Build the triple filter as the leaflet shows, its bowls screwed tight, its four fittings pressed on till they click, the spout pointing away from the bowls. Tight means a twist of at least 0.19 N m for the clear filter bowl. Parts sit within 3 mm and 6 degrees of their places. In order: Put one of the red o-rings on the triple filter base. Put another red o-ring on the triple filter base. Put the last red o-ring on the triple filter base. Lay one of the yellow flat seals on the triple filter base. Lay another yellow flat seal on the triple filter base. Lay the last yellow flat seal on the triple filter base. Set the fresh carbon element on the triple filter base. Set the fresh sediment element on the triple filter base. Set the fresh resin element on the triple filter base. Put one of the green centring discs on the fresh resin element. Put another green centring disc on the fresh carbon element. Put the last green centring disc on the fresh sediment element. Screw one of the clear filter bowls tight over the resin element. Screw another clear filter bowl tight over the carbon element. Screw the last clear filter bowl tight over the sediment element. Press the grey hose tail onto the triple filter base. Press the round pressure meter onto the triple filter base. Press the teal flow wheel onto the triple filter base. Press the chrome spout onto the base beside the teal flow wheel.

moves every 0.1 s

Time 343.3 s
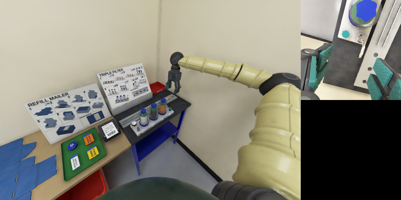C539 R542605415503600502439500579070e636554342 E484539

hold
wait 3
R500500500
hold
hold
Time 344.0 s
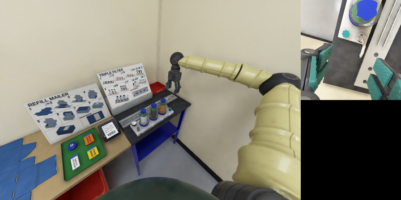C539 R542605415503600502439500579070e636554342 E484539

hold
hold
hold
hold
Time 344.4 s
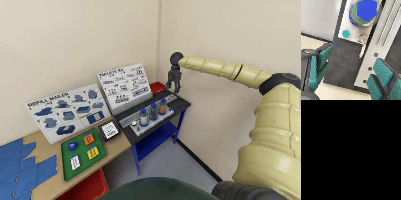C539 R542605415503600502439500579070e636554342 E484539

hold
hold
hold
hold
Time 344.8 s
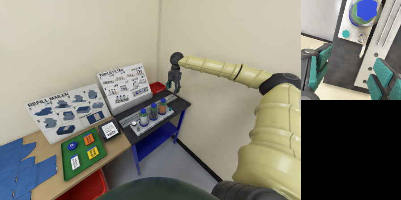C539 R542605415503600502439500579070e636554342 E484539

done
